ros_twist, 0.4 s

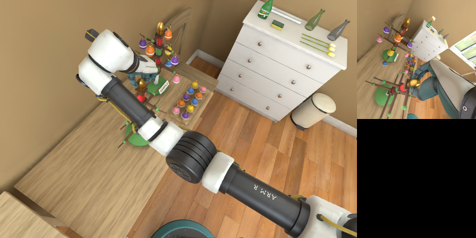R 602 -397 404, 0 0 -100, -18 -98 0, 22, tips 16 28 124, 24 64 125, 6 67 125, -10 43 56, -22 42 51. Base. Camera 341 -32 904, 13 -52 -84, -86 -48 16

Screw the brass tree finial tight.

twist: {linear: {x: 0.000, y: -0.001, z: 0.001}, angular: {x: -0.01, y: 0.00, z: 0.22}}
gripper: {position: 0.026}
thumb: {thumb_x: -0.001, thumb_y: -0.029, thumb_z: 0.005}
index: {index_x: 0.003, index_y: 0.023, index_z: 0.005}
middle: {middle_x: 0.001, middle_y: 0.019, middle_z: 0.003}
ring: {ring_x: 0.000, ring_y: 0.000, ring_z: 0.000}
little: {little_x: 0.000, little_y: 0.000, little_z: 0.000}
cmd_vel: {linear: {x: 0.000, y: 0.000}, angular: {z: 0.000}}
